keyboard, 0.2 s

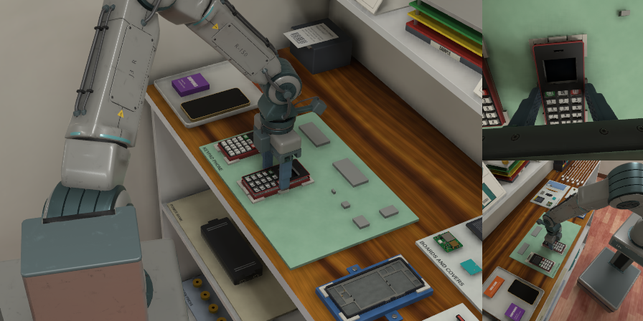R 72 1059 1243, 0 100 0, 46 0 -89, 59. Base. Camera 1094, 0 64 77, 100 0 0

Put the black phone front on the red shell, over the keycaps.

> f2 x5
